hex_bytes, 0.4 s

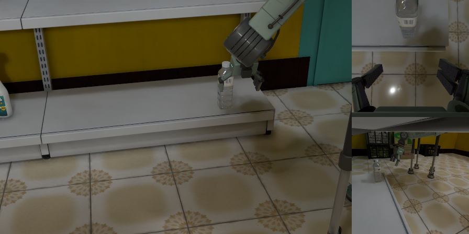R 211 727 1531, -6 93 37, 99 0 17, 120. Camera 1007, -1 48 88, 100 2 0

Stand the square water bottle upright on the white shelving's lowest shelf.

7A28047A97F17EF7F9000
